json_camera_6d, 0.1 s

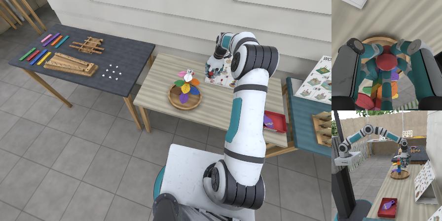R 314 -253 952, 0 48 88, -50 76 -41, 32, tips 0 -24 146, 23 -8 146, 14 19 146, -14 19 145, -23 -8 146. Camera 1649, 0 -48 -88
{"arm": {"position": [0.314, -0.253, 0.952], "rotation": [0.867, 0.437, -0.240, -0.499, 0.762, -0.413], "gripper": 0.032, "thumb": [0.000, -0.024, 0.146], "index": [0.023, -0.008, 0.146], "middle": [0.014, 0.019, 0.146], "ring": [-0.014, 0.019, 0.145], "little": [-0.023, -0.008, 0.146]}}

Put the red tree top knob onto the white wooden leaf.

{"arm": {"position": [0.284, -0.269, 0.909], "rotation": [0.907, 0.369, -0.204, -0.421, 0.797, -0.433], "gripper": 0.017, "thumb": [0.000, -0.013, 0.141], "index": [0.007, -0.002, 0.138], "middle": [0.005, 0.006, 0.138], "ring": [-0.004, 0.006, 0.138], "little": [-0.007, -0.003, 0.138]}}
